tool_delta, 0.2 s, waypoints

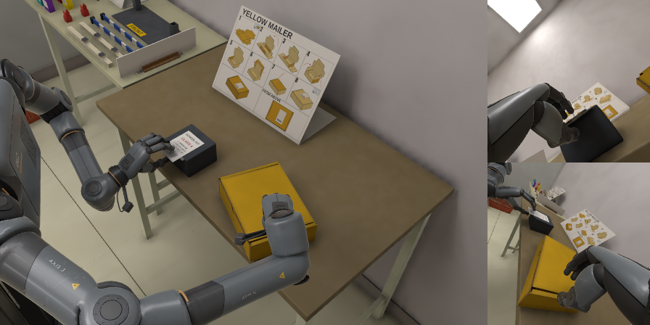R 63 882 649, 1 98 20, -1 -20 98, 34, tips 17 22 124, 26 72 124, 6 72 124, -15 72 121. L -223 937 941, 68 41 61, -30 91 -27, 27, tips 17 -25 124, 25 -69 124, 6 -68 125, -15 -69 121. Base. Camera 1833, 0 72 69, 100 0 0

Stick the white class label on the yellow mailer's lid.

R500500500500500500499t500501501i500500500m500500500r500500500 L501500499500500500489t500494500i500505500m500506500r501506500 B500500501
